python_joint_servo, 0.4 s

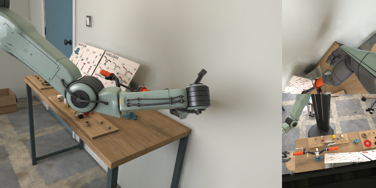R joints 15 47 56 62 -106 43, 717 73 207, -43 90 -9, 66 25 -71, 46, tips 20 23 149, 31 89 150, 8 88 150, -13 49 80. Torso joints 594. Base. Camera 459 -721 498, 16 93 -33, 99 -13 11
arm.servo_j([0.257, 0.823, 0.979, 1.088, -1.856, 0.745])
arm.gripper.move(0.046)
arm.move_thumb(0.020, 0.023, 0.149)
arm.move_index(0.031, 0.089, 0.150)
arm.move_middle(0.008, 0.088, 0.150)
arm.move_ring(-0.013, 0.049, 0.080)
torso.move(0.594)
base.move(0.000, 0.000, 0.000)

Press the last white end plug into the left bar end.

arm.servo_j([0.174, 0.729, 1.380, 0.948, -1.843, 0.796])
arm.move_index(0.030, 0.089, 0.150)
